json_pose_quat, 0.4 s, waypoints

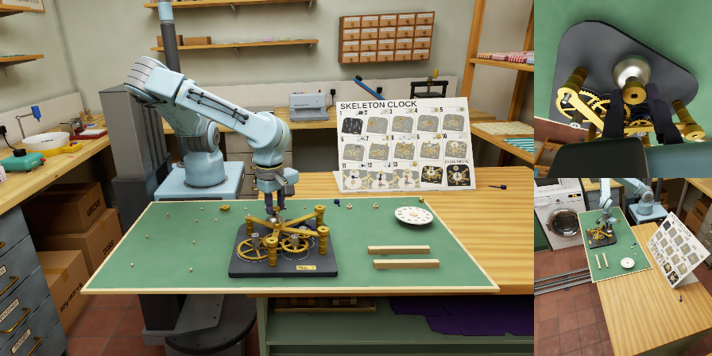R 325 -434 81, 0 0 -100, 76 65 1, 25. Base. Camera 364 -1211 482, -6 92 -38, 100 4 -5
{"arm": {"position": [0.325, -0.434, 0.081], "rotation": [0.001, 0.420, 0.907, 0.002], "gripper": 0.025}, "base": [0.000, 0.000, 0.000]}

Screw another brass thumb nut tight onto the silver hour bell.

{"arm": {"position": [0.323, -0.432, 0.080], "rotation": [-0.003, 0.509, 0.861, 0.002], "gripper": 0.017}}
